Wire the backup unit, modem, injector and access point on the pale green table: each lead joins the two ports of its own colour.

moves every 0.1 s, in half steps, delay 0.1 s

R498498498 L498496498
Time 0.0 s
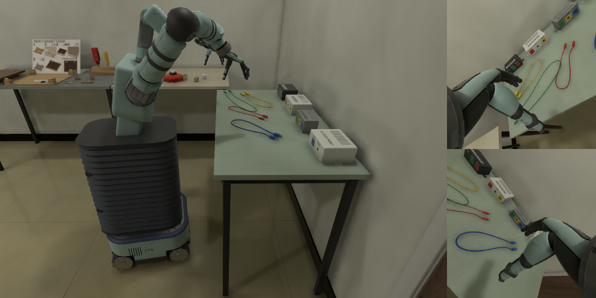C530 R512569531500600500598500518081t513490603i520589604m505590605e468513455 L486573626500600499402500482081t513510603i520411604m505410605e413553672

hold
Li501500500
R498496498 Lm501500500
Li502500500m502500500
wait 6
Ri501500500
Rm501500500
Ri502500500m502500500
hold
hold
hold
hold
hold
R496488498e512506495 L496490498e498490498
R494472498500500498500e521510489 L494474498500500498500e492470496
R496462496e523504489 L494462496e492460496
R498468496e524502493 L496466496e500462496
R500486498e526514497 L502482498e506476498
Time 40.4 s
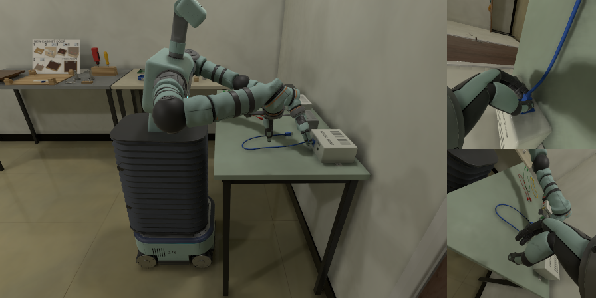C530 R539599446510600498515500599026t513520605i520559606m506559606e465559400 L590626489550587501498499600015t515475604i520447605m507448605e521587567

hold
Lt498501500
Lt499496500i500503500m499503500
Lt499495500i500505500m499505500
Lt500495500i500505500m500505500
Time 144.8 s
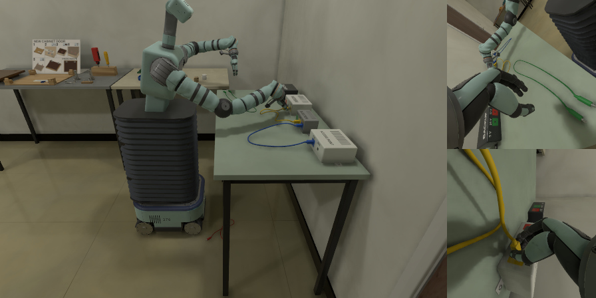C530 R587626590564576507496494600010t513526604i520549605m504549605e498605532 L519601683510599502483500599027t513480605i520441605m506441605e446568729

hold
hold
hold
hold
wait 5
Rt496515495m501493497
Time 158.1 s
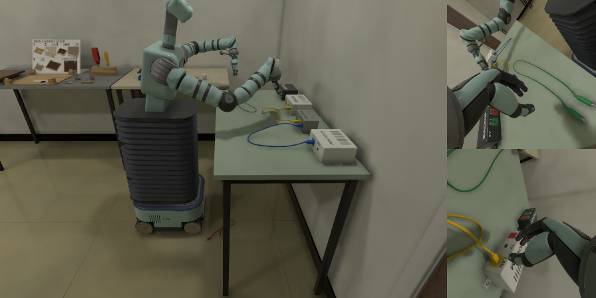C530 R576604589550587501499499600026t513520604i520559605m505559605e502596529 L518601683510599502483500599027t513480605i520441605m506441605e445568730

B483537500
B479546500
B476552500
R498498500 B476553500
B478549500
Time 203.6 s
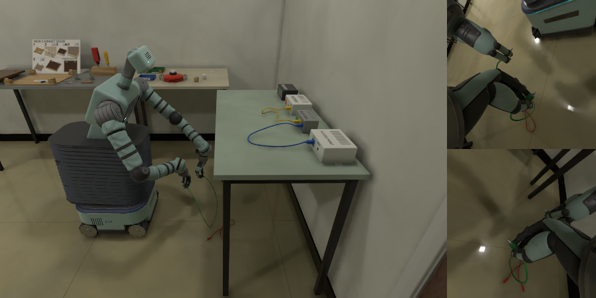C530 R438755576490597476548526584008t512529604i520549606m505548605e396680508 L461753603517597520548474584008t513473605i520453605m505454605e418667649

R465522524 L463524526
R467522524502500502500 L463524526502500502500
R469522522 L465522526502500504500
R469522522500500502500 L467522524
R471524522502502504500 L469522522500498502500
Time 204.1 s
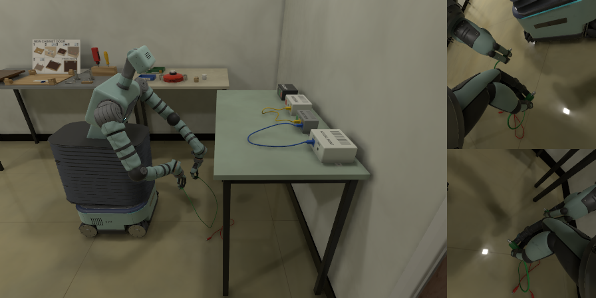C530 R429762582488597477548526584008t512529604i520549606m505548605e391683514 L452761610513597522548474584008t513473605i520453605m505454605e413672655

R471524522 L469524522502498502500
R469524522502500502500 L469526522502500504500
R469526522502500504500 L469526524502500504500
R469528522502502504500 L467528524502498504500
R469528522 L465530524502498504500
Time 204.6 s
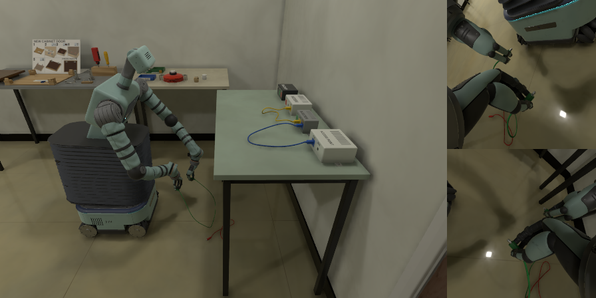C530 R421770589484597479548526584008t512529604i520549606m505548605e387686520 L443769617510597524548474584008t513473605i520453605m505454605e408675658

R469528522502500502500 L465530522
R469528522502500504500 L467528524502500502500
R469526522502502504500 L467528524502498504500
R473524522 L469526522502498504500
R475522517502500502500 L473522520502500502500
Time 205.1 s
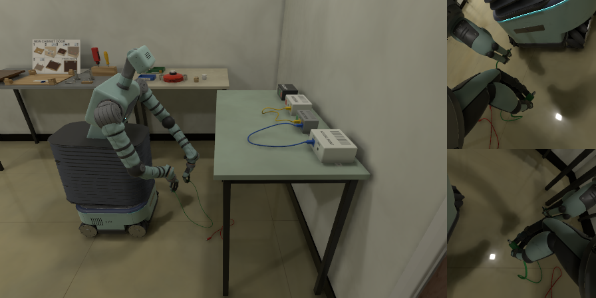C530 R413779595481596481548526584008t512529604i520549606m505548605e384688529 L434779623507596525548475584008t513473605i520453605m505454605e403679659

R483514513 L481514513502500502500
R488506509 L486506507
R494502502 L492500504
hold
hold
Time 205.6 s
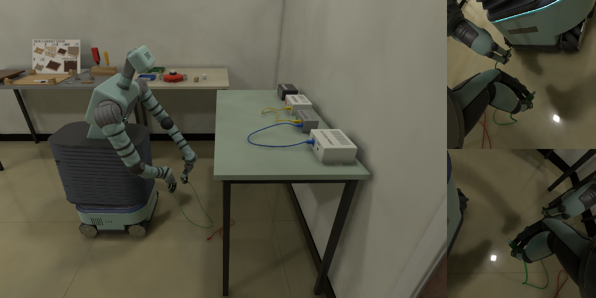C530 R409782597480596482548526584008t512529604i520549606m505548605e382688534 L431782626505596526548474584008t513473605i520453605m505454605e401680657

hold
hold
hold
L500494498
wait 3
B503503500
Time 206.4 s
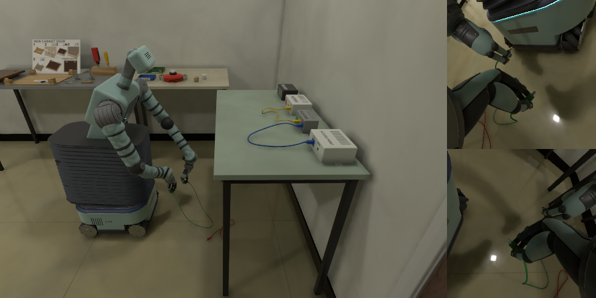C530 R409782597480596482548526584008t512529604i520549606m505548605e382688534 L431782626505596527548474584008t513473605i520453605m505454605e401680657

B513511500
B525520500
B533527500
B535529500
B530525500
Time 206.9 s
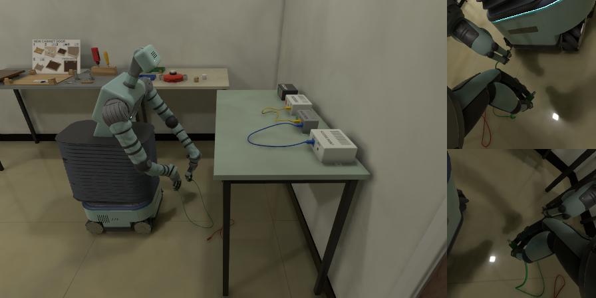C530 R419782605480596482548526584008t512529604i520549606m505548605e392688542 L440782634505596527548474584008t513473605i520453605m505454605e410680665

R498494498500502500500 B520516500
hold
hold
hold
hold
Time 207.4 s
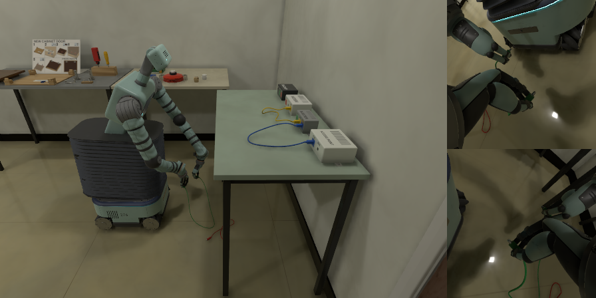C530 R428782612480596482549526583008t512529604i520549606m505548605e401688549 L449782641505596527548474584008t513473605i520453605m505454605e419680673

hold
hold
hold
R496496502500502500500 L500494498500504500500
R494496504500506498500 L500496498500508498500
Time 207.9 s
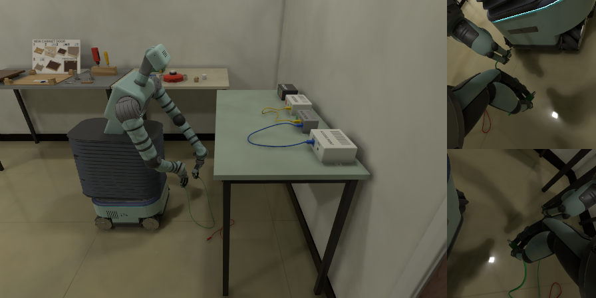C530 R428782612480596482549526583008t512529604i520549606m505548605e401688549 L449782641505596527548474584008t513473605i520453605m505454605e419680672

R488496509500512498500 L502496496500512498500
R483496515498518498500 L506494492498518498500
R483496517498518496500 L508494492498520496500
R483498515498518496500 L506494494500520496500
R489498511498514498500 L502496494500516498500
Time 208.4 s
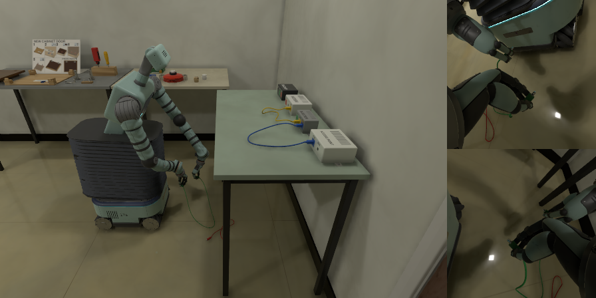C530 R425782616479596483559526577008t512529604i520549606m505548605e395689552 L451782639510596524559474577008t513473605i520453605m505454605e421679669

R492496506500508498500 L500496496500510498500
L500494498
hold
hold
hold
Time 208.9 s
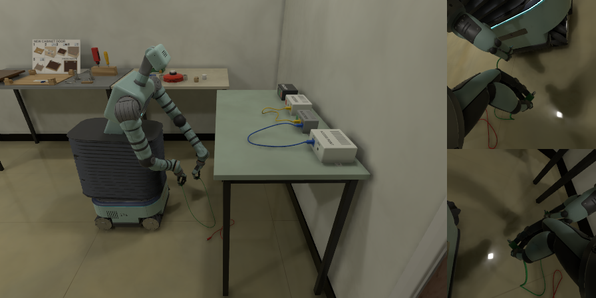C530 R423782617479597484565526572008t512529604i520549606m505548605e391690554 L452782638514596523564474572008t513473605i520453605m505454605e421679667

hold
B501499500
B505492500
B513479500
L500496498 B521468500
B525462500
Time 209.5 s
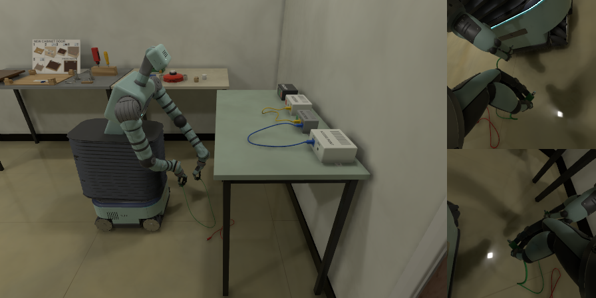C530 R425782613480597484565526572008t512529604i520549606m505548605e394690550 L454782635514596523564474572008t513473605i520453605m505454605e424679662

B524464500
B518473501
L496494502498500500500 B508487500
hold
L496492502t499487496i499505498
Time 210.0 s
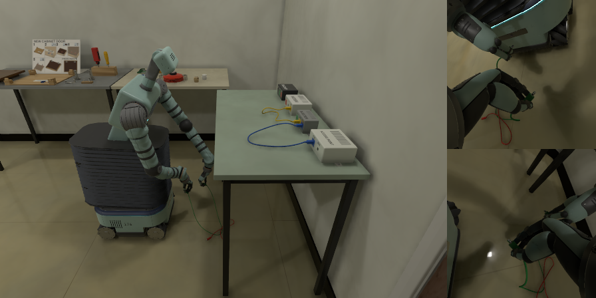C530 R436782597479597485564525572008t512529604i520549606m505548605e404690534 L465783618513596523564474572008t513473605i520453605m505454605e434679646

hold
hold
R500498500
hold
hold
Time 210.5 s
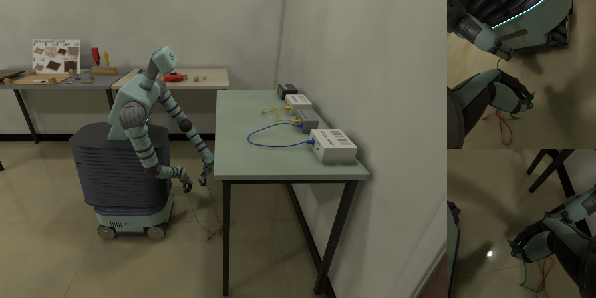C530 R436782598479597484564526572008t512529604i520549606m505548605e404690534 L464782619513596523565474572008t512473605i519453605m505454605e434679646

R500498496500498500500 L496496498500498500500
R504498492500496500500 L496496496500496500500
R505498484500494500500 L494496496500494500500
R507500478500492500500 L492498496500492500500
R509502473500490500500 L492498494500490500500
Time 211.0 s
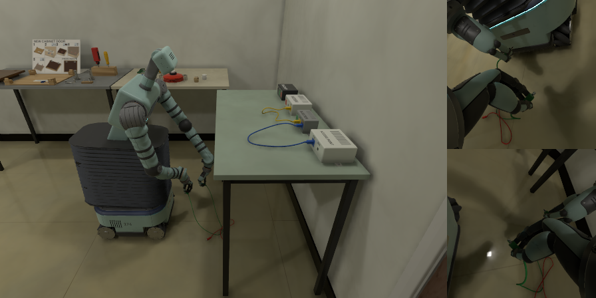C530 R437783595480597483562526574008t512529604i520549606m505548605e405690533 L464783618512597523562474574008t512473605i519453605m505454605e434679647

R511502475500490500500 L494498494500492500500
R507500482500494500500 L494498494500494498500
R503498488500496500500 L494498496500494498500
hold
hold
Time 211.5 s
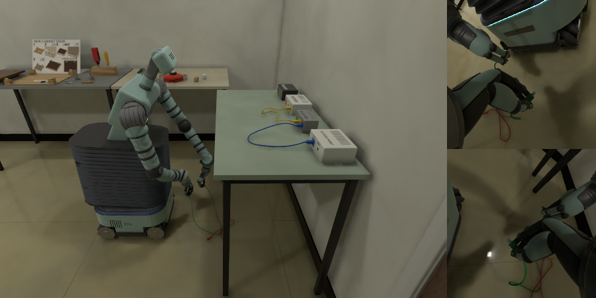C530 R439784590481597482557526578008t512529604i520549606m505548605e408690528 L462784617511596524557474578008t512473605i519453605m505454605e433680647

R500498500
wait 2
B499499500
B494492500
B486480500
B478469500
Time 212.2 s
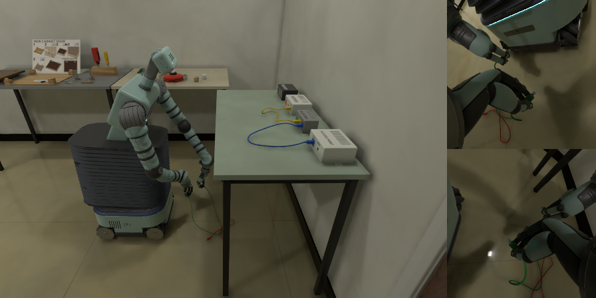C530 R437784588480596482557526578008t512529604i520549606m505548605e407689527 L461784615511597523557475578008t512473605i519453605m505454605e431680646

B473464499
B474466499
B481474500
B491487500
Lt501487496
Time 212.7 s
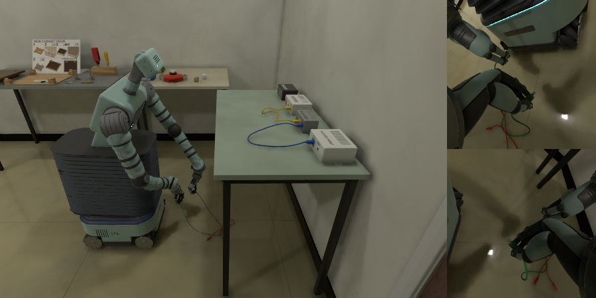C530 R425783571481597483557525578008t512529604i520549606m505548605e395689510 L448783597512596524557473578008t512473605i519453605m505454605e419680629

R500498502
hold
hold
hold
hold
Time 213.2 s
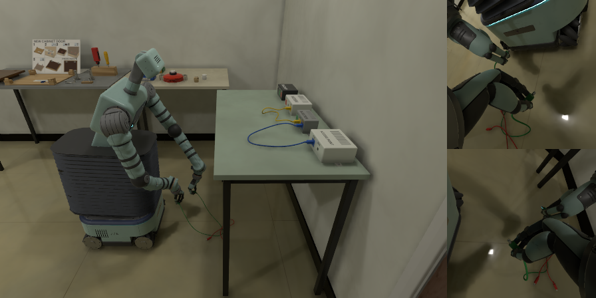C530 R425784571481597482557526578008t512529604i520549606m505548605e394689509 L449784598511596524557474578008t512473605i519453605m505454605e419680628

hold
R500496494500496500500 L496494498500496500500
R501496488500492500500 L490494497500490500500
R505496480500486500500 L484494493500484500500
R508498471500480500500 L479496489500476500500
R508498469500476500500 L477496487500474500500
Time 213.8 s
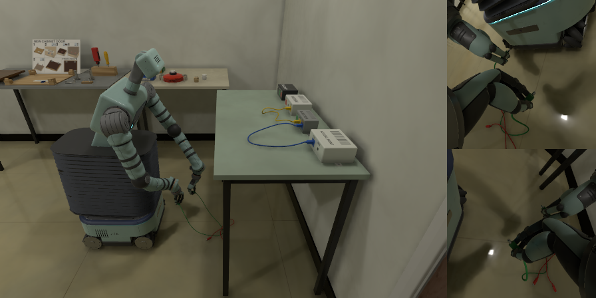C530 R425783568482596481552526582008t512529604i520549606m505548605e396689506 L447783597509596525551474582008t512473605i519453605m505454605e417681631

R506496470500478500500 L477496487500474500500
R507496476500484500500 L483496491500480500500
R503498484500490502500 L490496495500488500500
R502496494500494502500 L494496498
R500496498 L498496500498498500500
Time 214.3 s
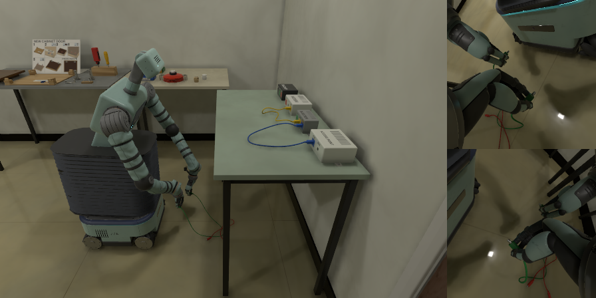C530 R427784562485596478537526589008t512529604i520549606m505548605e402687500 L442784594504596527533474590008t512473605i519453605m505454605e413682636

hold
hold
R498498496500498498500 L498496500500498500500
R500500492500494498500 L498496500500494498500
R499500486502488498500 L500500502500488498500
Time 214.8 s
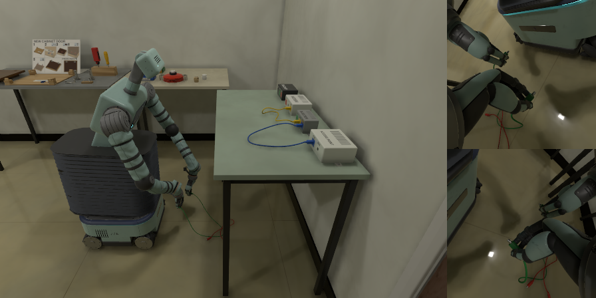C530 R427784561486596478535526590008t512529604i520549606m505548605e403687500 L442784594503597526532475591008t512473605i519453605m505454605e413683636

R499502482502482496500 L498502504500482498500
R501504478502478496500 L498502504500476496500
R501504474502476496500 L498504504500474496500
R499504474504476496500 L498504504500474496500
R498504472504476498500 L498504506500474496500
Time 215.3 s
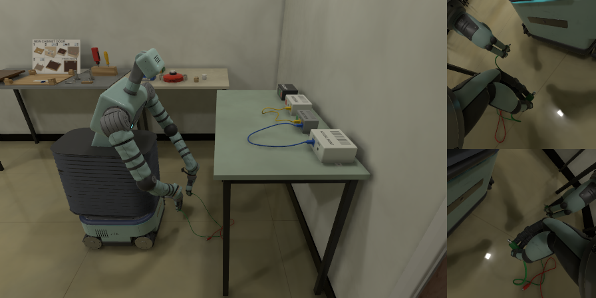C530 R428785556493597478520523595008t512529604i520549606m505548605e407685497 L442785595501597526514474596008t512473605i519453605m505454605e410683638

R501502476502478498500 L498504506500476496500
R501502478502482496500 L498502504500478498500
R499500484502486498500 L496500502500484498500
R499498490500490500500 L498500500502492498500
R500496496500496500500
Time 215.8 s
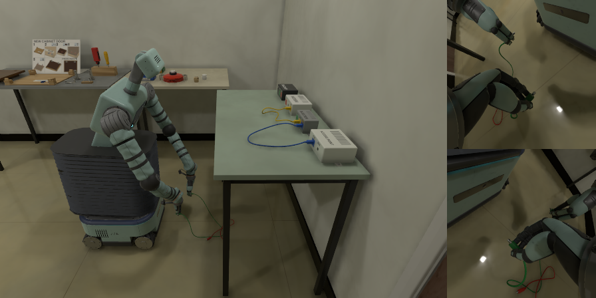C530 R428787549500598479502521598008t512529604i520549606m505548605e412683494 L441787596498597526493474596008t512473605i519453605m505454605e407685640

Rt500511496m499494497
hold
R498496500
B501500500
B509500500
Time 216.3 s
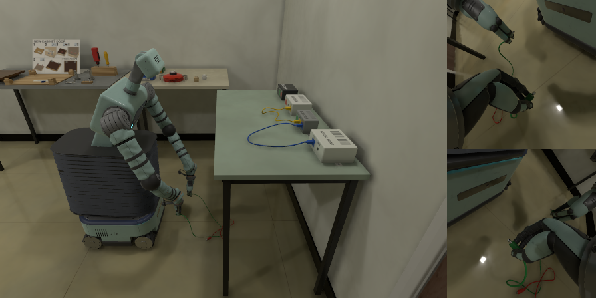C530 R429787549500598479500521598008t512529604i520550606m505548605e413682494 L441787596498596527492473596008t512473605i519453605m505454605e406685640

B522500500
B530500500
B529500500
B518500500
hold
